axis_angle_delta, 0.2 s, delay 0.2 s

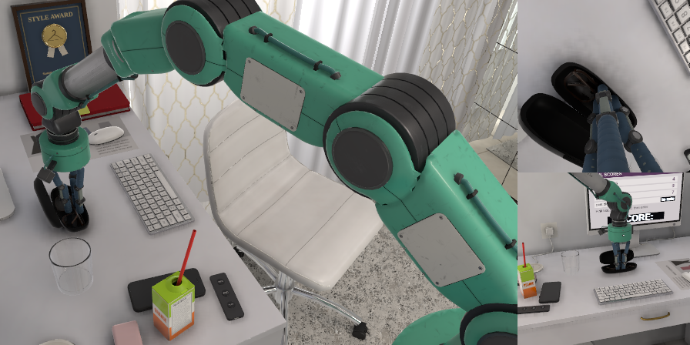R 876 -368 805, 0 0 -100, -71 -71 0, 15. Camera 279 500 1720, 15 -77 -62, -96 -25 8

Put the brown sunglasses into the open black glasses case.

position: 0.0 0.0 0.6; gripper: 2.4
